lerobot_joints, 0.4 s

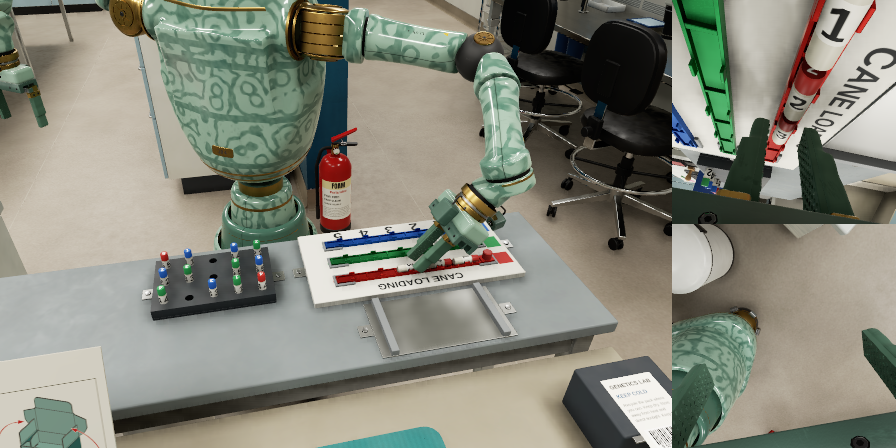R joints 14 124 -26 130 -91 64 -172, 319 -430 966, 0 0 -100, 0 -100 0, 110. L joints 111 101 -122 84 155 -74 -69, 373 547 888, 38 -54 -76, 82 58 0, 23. Torso joints 290. Base. Camera 1077 692 1457, -75 -32 -57, -39 92 0
{"right_j1.pos": 14.3, "right_j2.pos": 123.8, "right_j3.pos": -26.0, "right_j4.pos": 130.3, "right_j5.pos": -90.8, "right_j6.pos": 64.2, "right_j7.pos": -171.6, "right_grip.pos": 100, "left_j1.pos": 111.4, "left_j2.pos": 101.5, "left_j3.pos": -122.1, "left_j4.pos": 84.0, "left_j5.pos": 154.7, "left_j6.pos": -74.2, "left_j7.pos": -69.4, "left_grip.pos": 21, "t1.pos": 289.8, "forward.pos": 0.0, "left.pos": 0.0, "turn_left.pos": 0.0}

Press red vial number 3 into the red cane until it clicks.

{"right_j1.pos": 14.3, "right_j2.pos": 123.8, "right_j3.pos": -26.0, "right_j4.pos": 130.4, "right_j5.pos": -90.8, "right_j6.pos": 64.2, "right_j7.pos": -171.5, "right_grip.pos": 100, "left_j1.pos": 111.3, "left_j2.pos": 102.0, "left_j3.pos": -120.4, "left_j4.pos": 84.2, "left_j5.pos": 154.3, "left_j6.pos": -75.7, "left_j7.pos": -67.8, "left_grip.pos": 21, "t1.pos": 289.8, "forward.pos": -0.1, "left.pos": 0.0, "turn_left.pos": 0.0}
